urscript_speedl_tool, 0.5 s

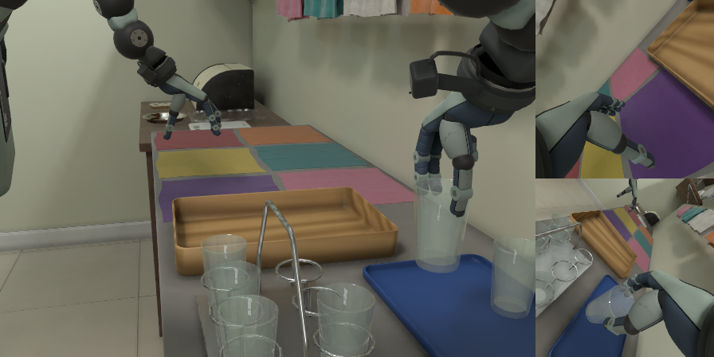R 173 162 475, 1 100 0, -11 1 99, 47, tips 12 9 104, 20 69 105, 5 69 105, -8 36 46. L -147 204 971, 0 100 0, -91 0 -40, 81, tips 13 10 103, 18 -89 104, 3 -89 105, -11 -90 102. Base. Camera 342, 0 29 96, 100 0 0

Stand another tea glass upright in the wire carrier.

speedl(in_tool([0.110, 0.057, 0.003, 0.00, 0.00, -0.62]), a=5) # right
rq_move(152) # right
set_thumb([0.000, 0.000, 0.000]) # right
set_index([0.000, 0.000, 0.000]) # right
set_middle([0.000, 0.000, 0.000]) # right
set_ring([0.000, 0.000, 0.000]) # right
speedl(in_tool([0.000, 0.000, 0.000, 0.00, 0.00, 0.00]), a=5) # left
rq_move(0) # left
set_thumb([0.000, 0.000, 0.000]) # left
set_index([0.000, 0.000, 0.000]) # left
set_middle([0.000, 0.000, 0.000]) # left
set_ring([0.000, 0.000, 0.000]) # left
set_base([0.000, 0.000, 0.000])
